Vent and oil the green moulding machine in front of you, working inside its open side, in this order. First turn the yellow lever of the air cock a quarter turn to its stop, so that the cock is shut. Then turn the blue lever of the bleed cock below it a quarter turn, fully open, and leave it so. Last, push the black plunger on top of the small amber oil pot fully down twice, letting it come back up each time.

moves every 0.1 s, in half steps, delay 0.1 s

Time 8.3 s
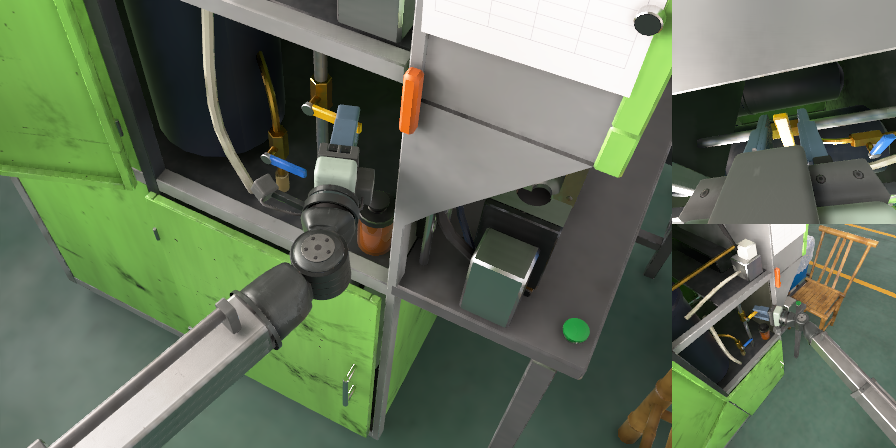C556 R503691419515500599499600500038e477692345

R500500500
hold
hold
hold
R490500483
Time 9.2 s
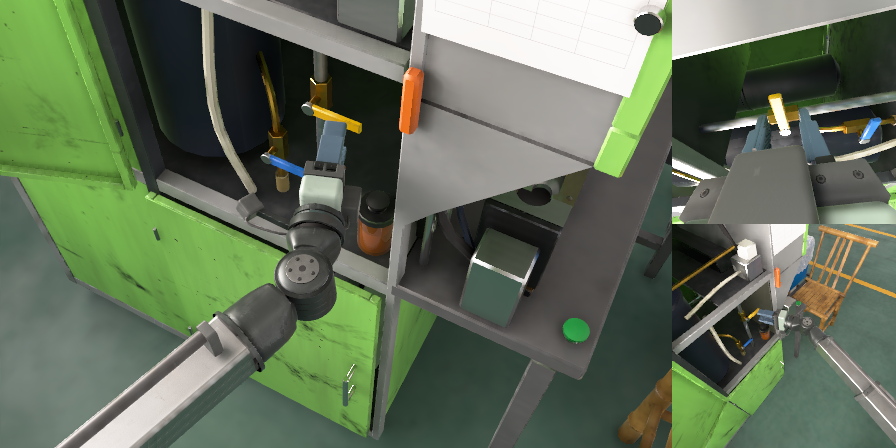C556 R496694410515500599499600500038e470695336

R453568501500500497500
R457580516
R459578520
R459580522
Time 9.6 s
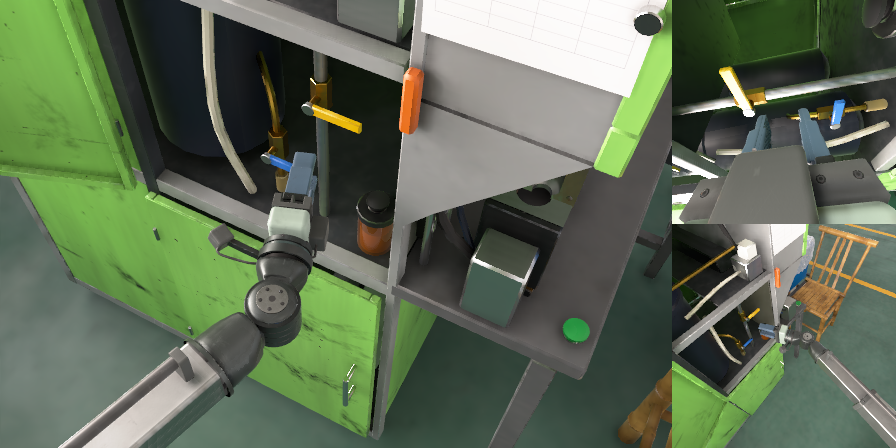C556 R487710412515500599500600500038e461709337

R463578525
R473572535
R482566549
R499544556
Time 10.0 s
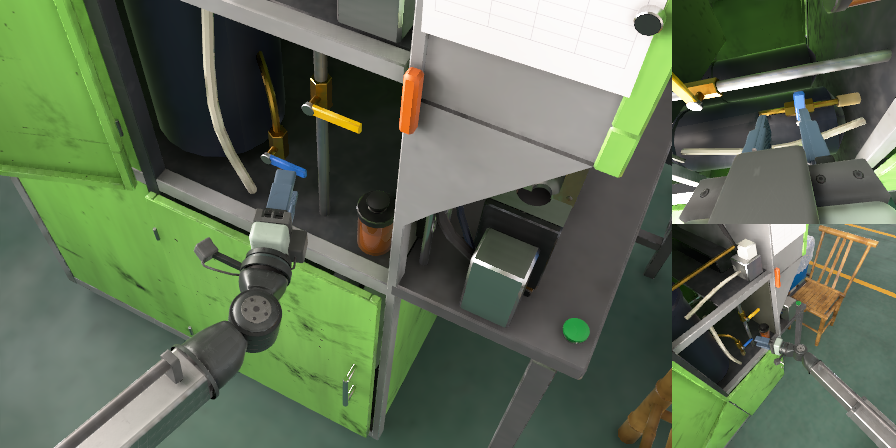C556 R480725420515500599500600500038e455723344

R514522552499500502486
R518504543
R515500530
R508500516
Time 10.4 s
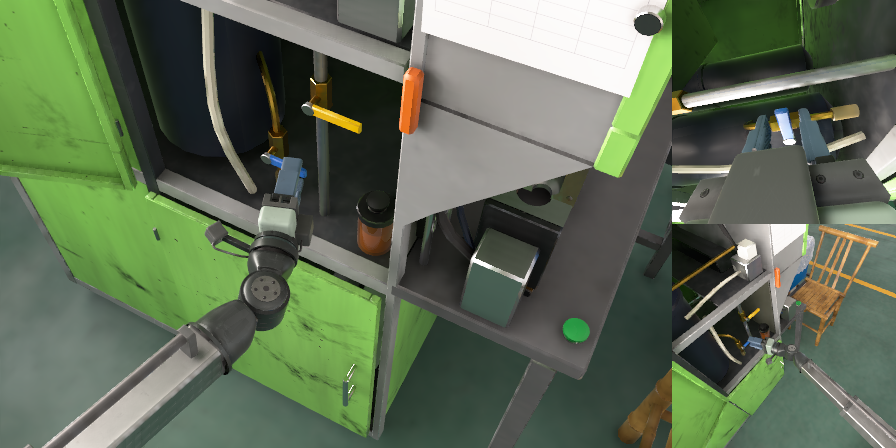C556 R483728429515500599500600500037e459725353

hold
R500500500500500500472
hold
hold
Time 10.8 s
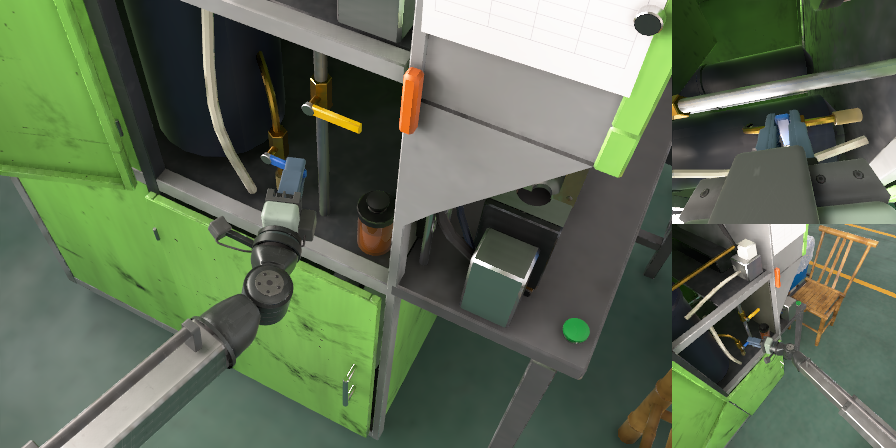C556 R484728430515500599500600500016e459725354

hold
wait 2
R500492500493500485500
R500486500484500471500
R499480502479500460500
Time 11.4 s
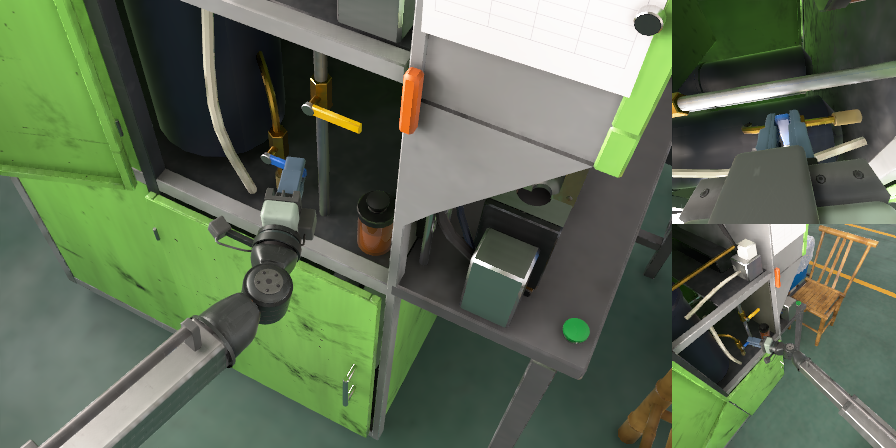C556 R484727430515504599508600495016e459722354

R496480502480500459500
R496480502480500459500
R495482504479500460500
R493482503481500462500
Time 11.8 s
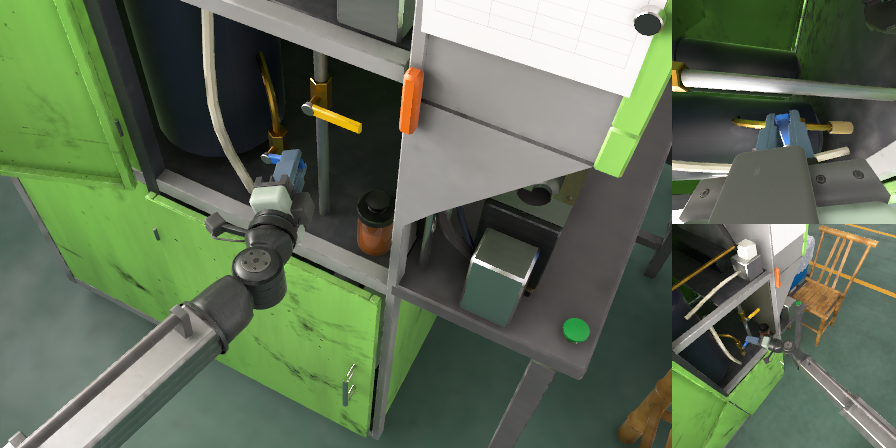C556 R483723430517514598534592481016e457714355

R492482504481500462500
R491484506480500459500
R491484506480500459500
R488486506481500462500
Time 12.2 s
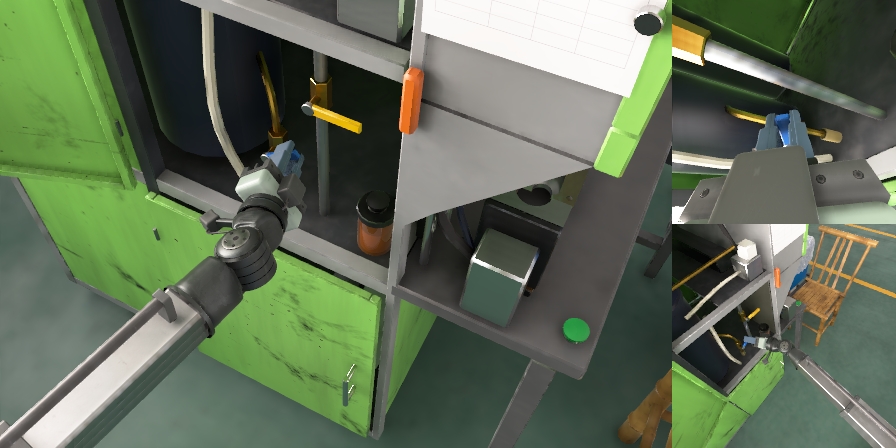C556 R481720431522523595556577469016e453707357

R488486506479498460500
R487486508479498460500
R487488508481498462500
R484490508481498462500
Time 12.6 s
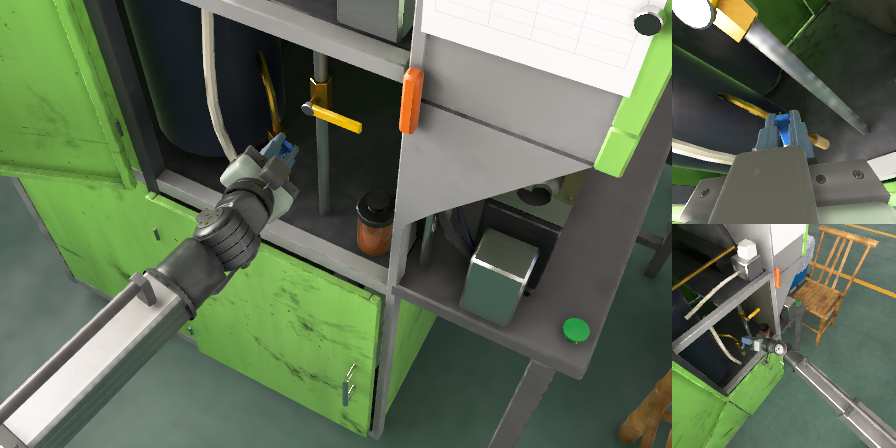C556 R479718432529529591573554459016e448701360

R484490508479498460500
R483492510479498460500
R483494510479498460500
R483494510479498460500
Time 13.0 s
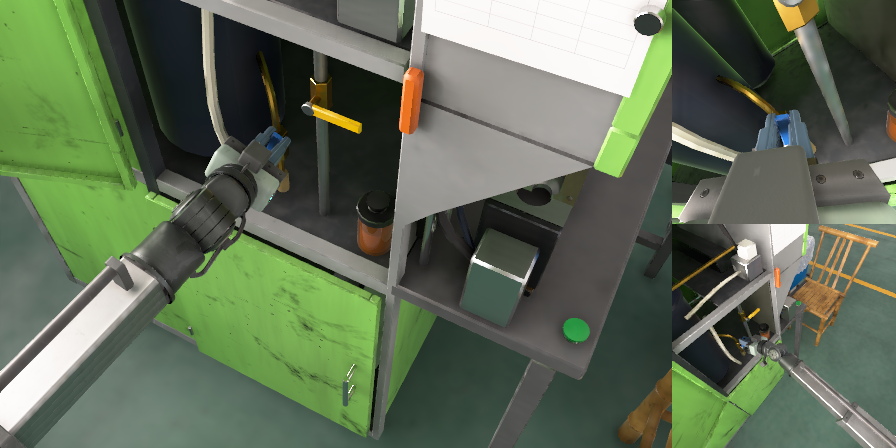C556 R476716434537533587584527454016e441698363

R483496510479498460500
R483498510479498460500
R483498510481498462500
R487500508486498475500
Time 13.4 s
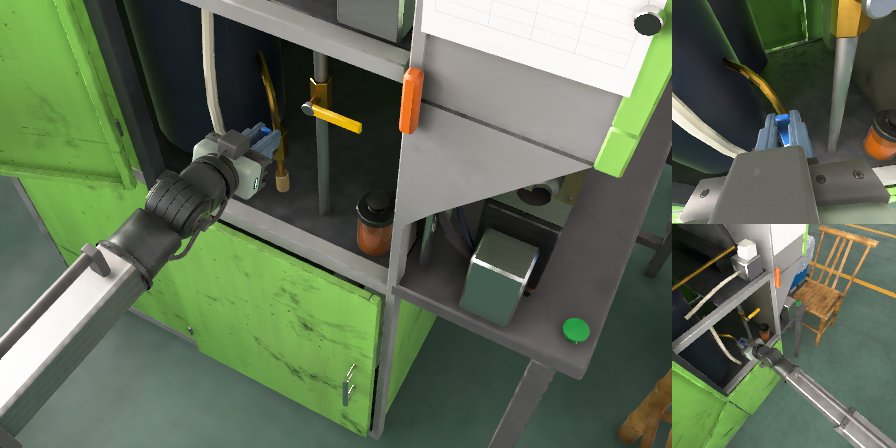C556 R473716435546534582588498452016e434697367

R492500504494498488500
hold
hold
R495500504500500500510
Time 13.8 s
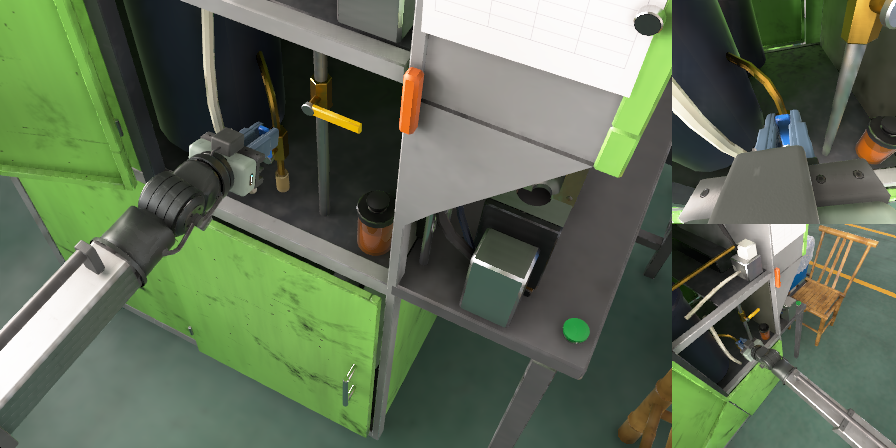C556 R473716435546534582588496452017e433697367

R496500502504500505521
R497500500
R497500500500498500500
hold
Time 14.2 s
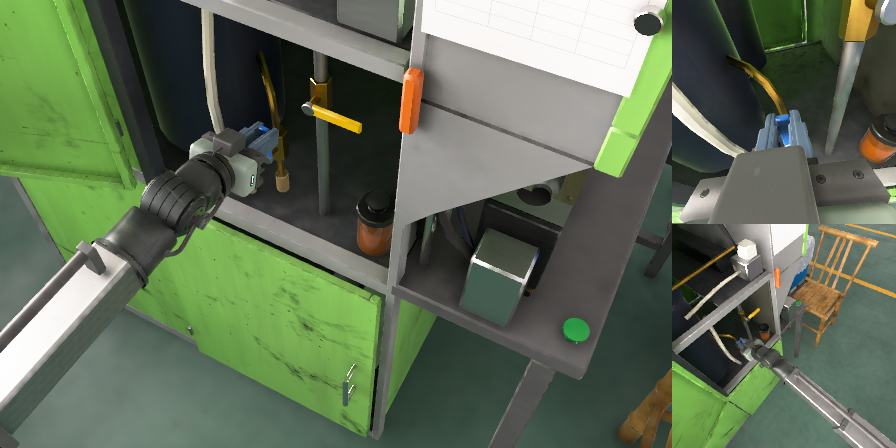C556 R473715435545534583588500453025e434696367

R500502500
hold
hold
hold
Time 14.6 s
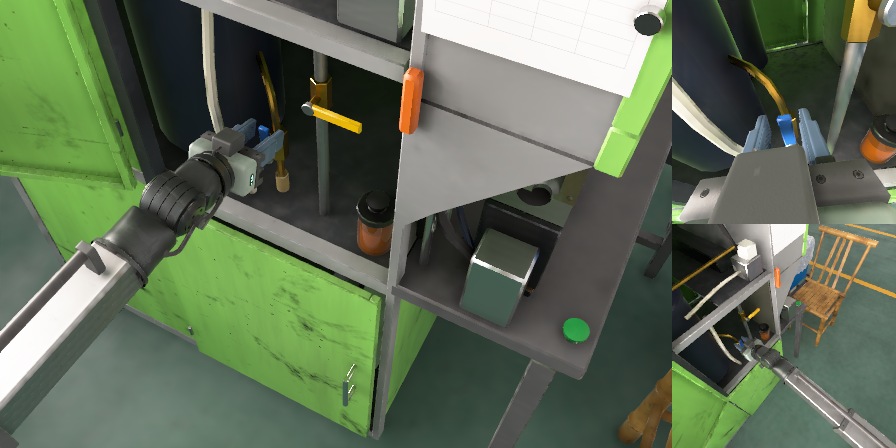C556 R473715435545534583588499453038e434697367

hold
R493502483
R485502462500502500497
R488504442499504502500
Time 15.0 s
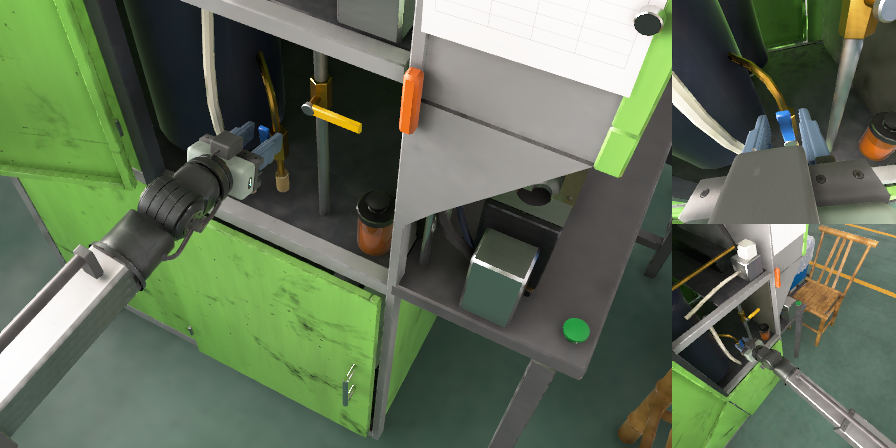C556 R471716431545534583588499452038e432697363

R503508434496508505500
R534512443491518509500
R561516460487526511480
R578518470486530512500
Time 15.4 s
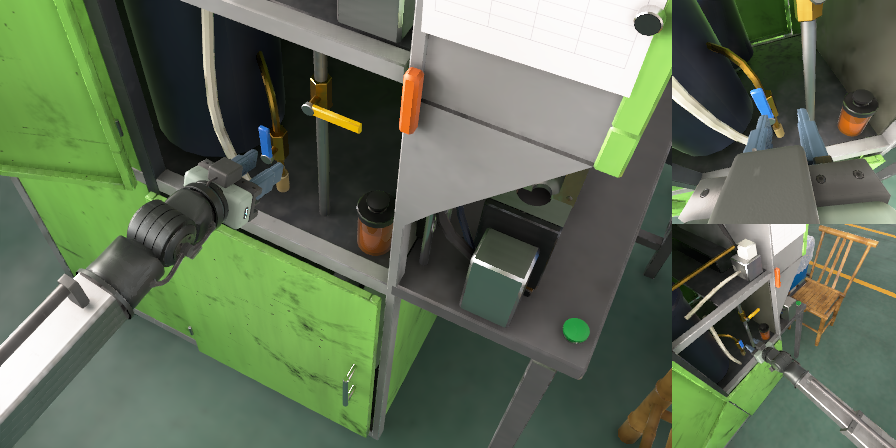C556 R477718420552541575582501442026e433696356

R587520471486532512481
R589520475486532512500
R590520478485530511492
R587520491487524511500
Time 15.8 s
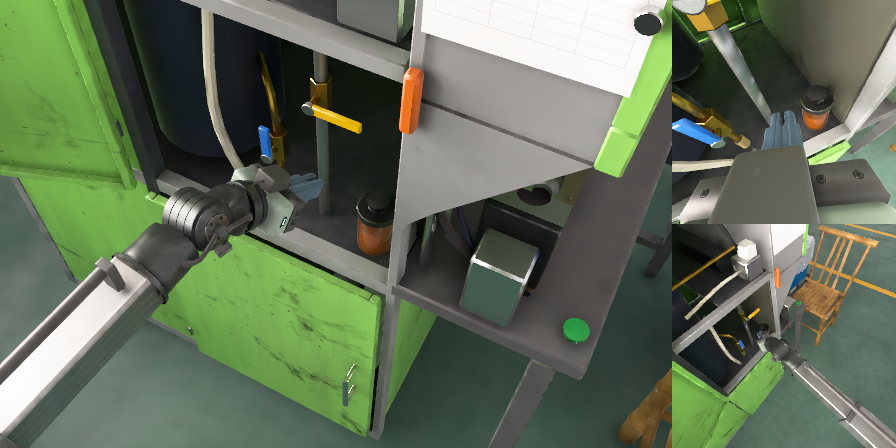C556 R496723414563553556566501425000e445693361

R582518502493518507500
R574516514495510504500
R559514520
R542510520
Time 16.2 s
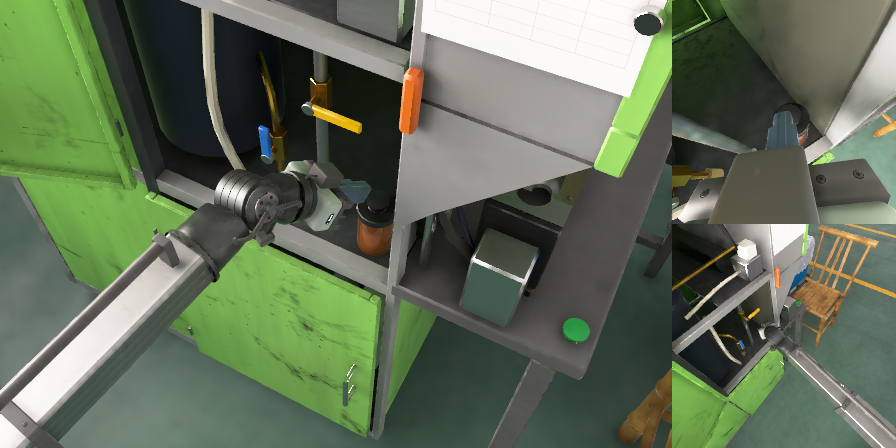C556 R512726416565558549560500420000e459694369

R531508515
R516504509
hold
R500500500
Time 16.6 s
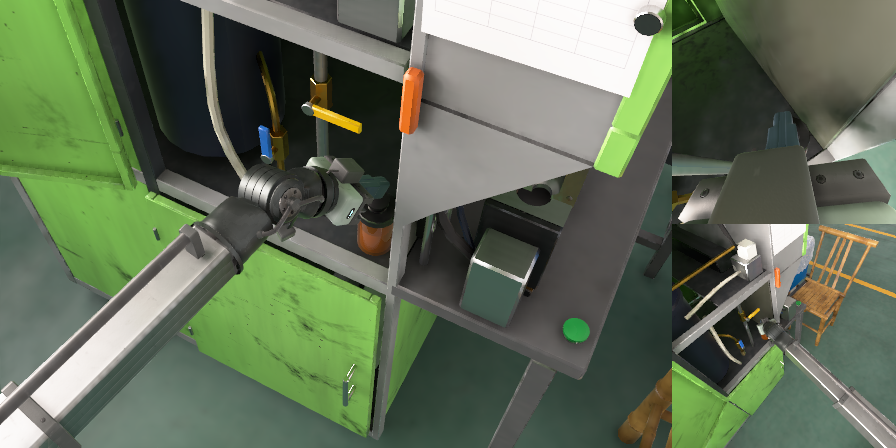C556 R516727418565558549560500420000e463695371

hold
R500502500
R499510502
R498520503
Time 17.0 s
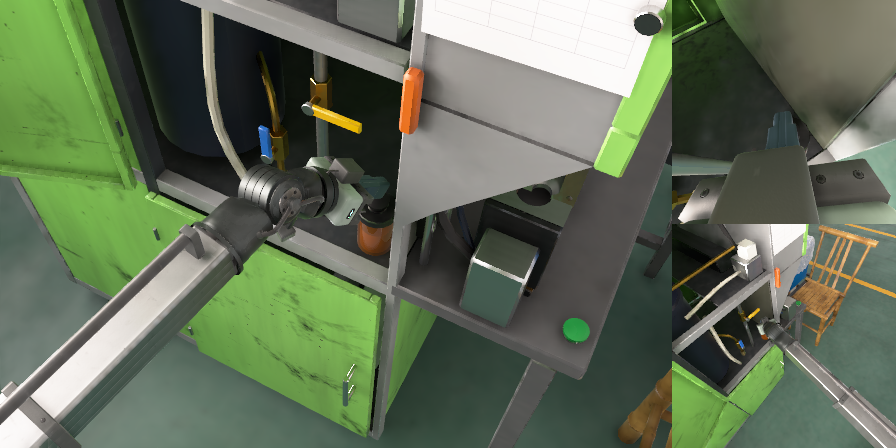C556 R516728419565558549560500420000e463696371

R499522502
R499520502
R500516500
R500512500
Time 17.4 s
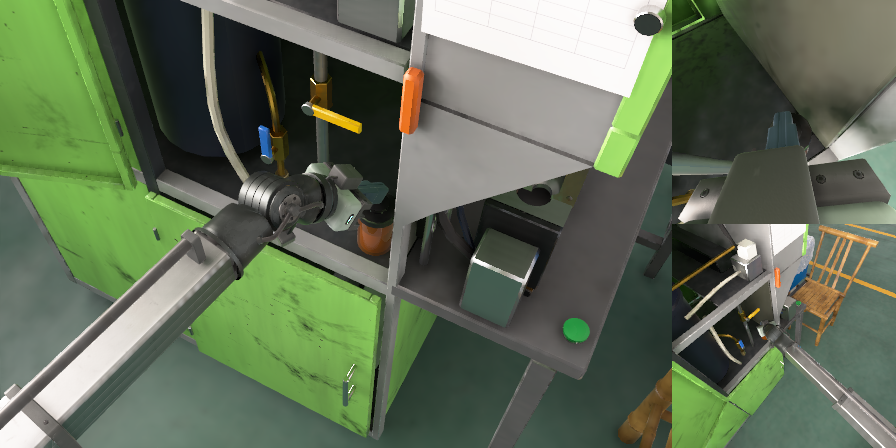C556 R516731419566557549560500420000e463699371

R500512500
hold
hold
R500500500
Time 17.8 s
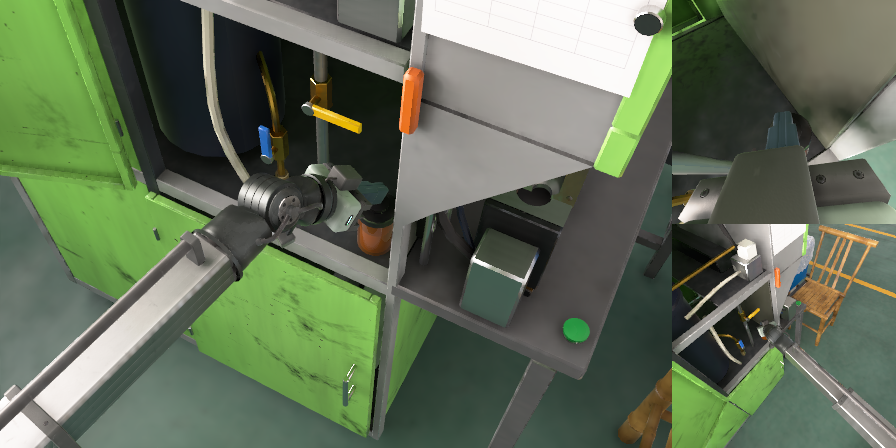C556 R516731419566557549560500420000e463699371

R500488500
R500480500
R500480500
hold
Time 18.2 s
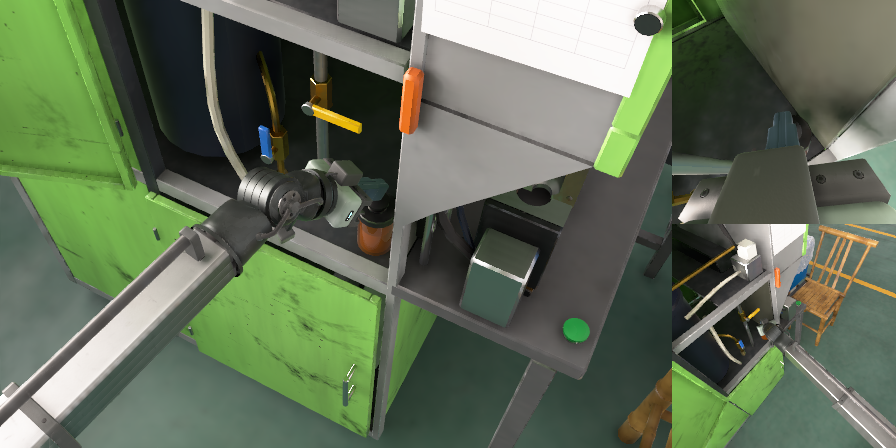C556 R516728419566558549560500420000e463696371

R500498500
R500510500
R500518500
R500520500
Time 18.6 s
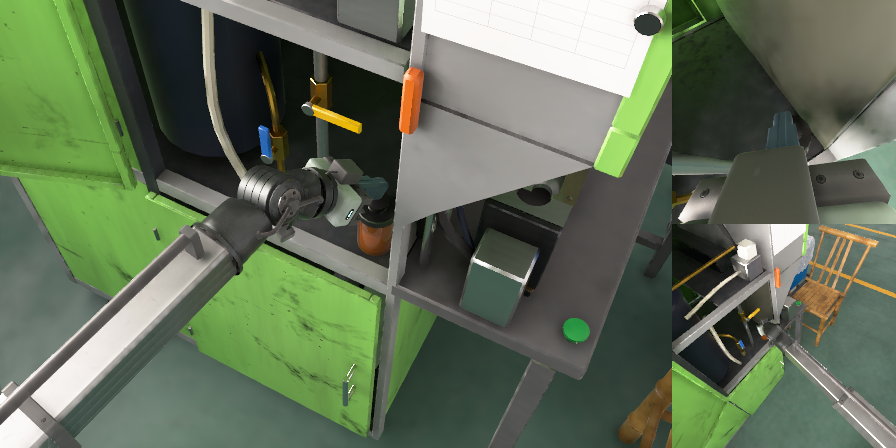C556 R516729419565558549560500420000e463697371

R500518500
R500514500
R500512500
R500512500
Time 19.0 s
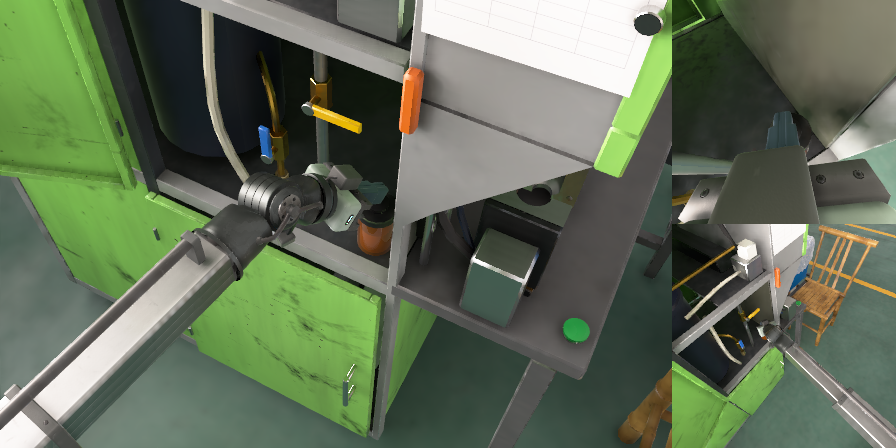C556 R516731419566557549560500420000e463699371

hold
hold
R500496500
R497478498499500502510
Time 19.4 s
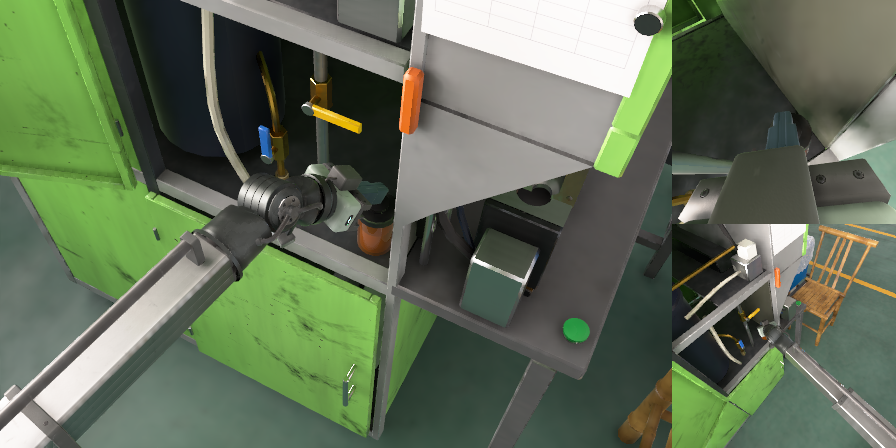C556 R516731419566557549560500420000e463699371

R484458484499500502509
R472452467499500502520
R459456454500500500500
R452464446500500500525
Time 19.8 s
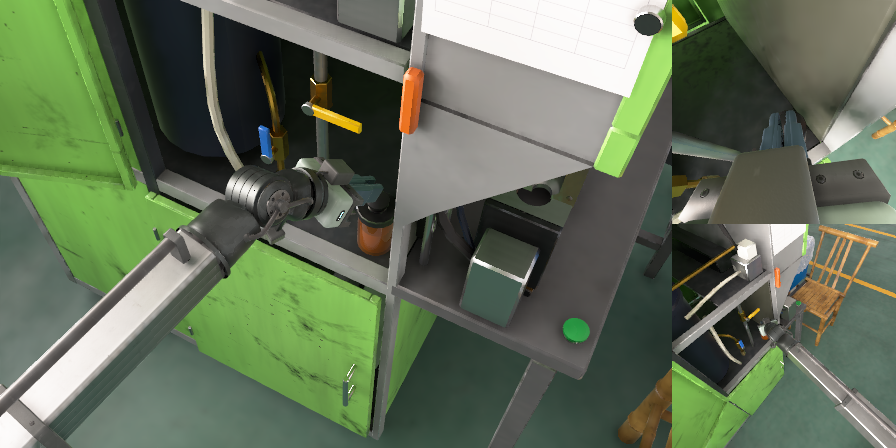C556 R511722413566558549560500420008e457690365

R449470441
R451472445500500500530
R460476456
R472484467
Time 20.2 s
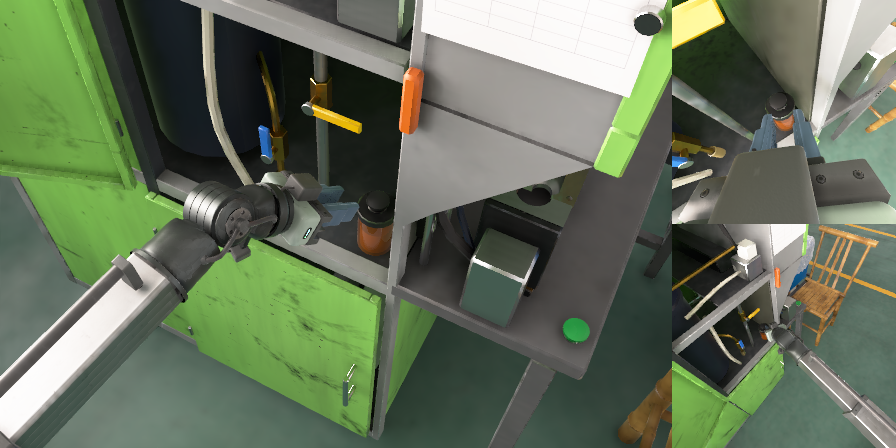C556 R500716401566557549560500420034e447685354

R486492482
hold
hold
hold
hold
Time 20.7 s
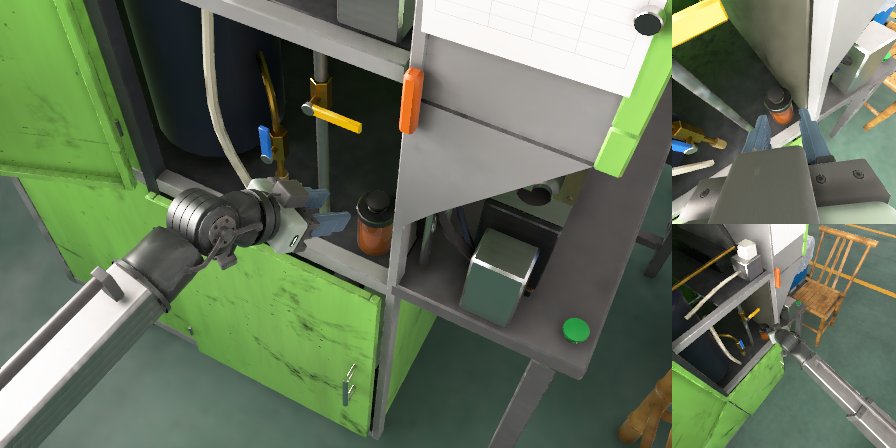C556 R498715399565558549560500420038e446684351

hold
hold
hold
hold
hold
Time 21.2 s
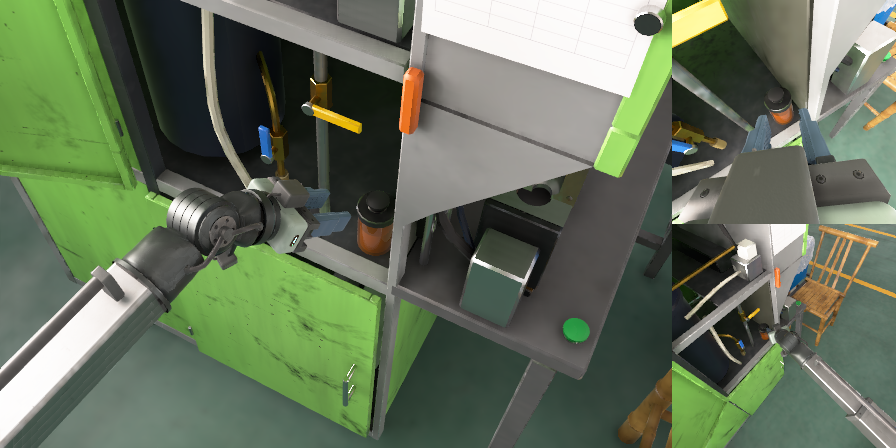C556 R499715399565558549560500420038e446684351

hold
hold
hold
hold
hold
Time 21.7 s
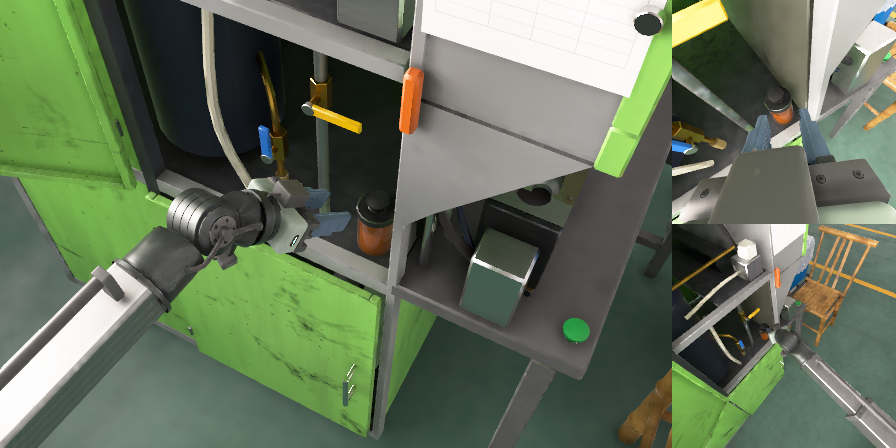C556 R499715399565558549560500420038e446684351

hold
hold
hold
hold
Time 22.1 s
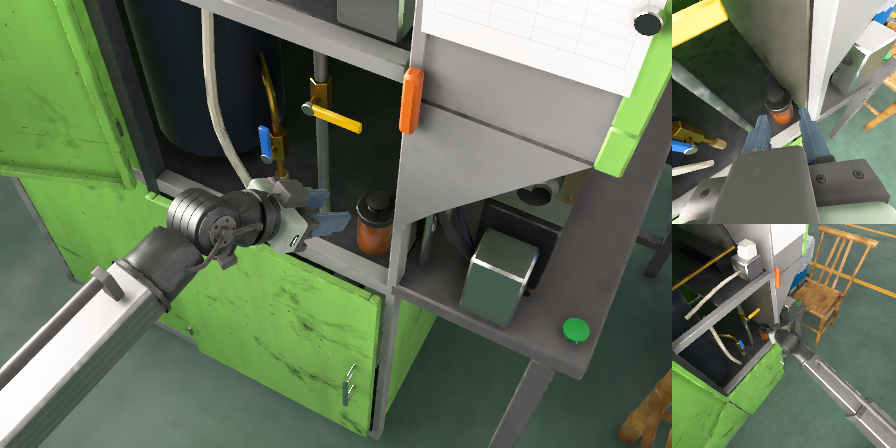C556 R499715399565558549560500420038e446684351

done
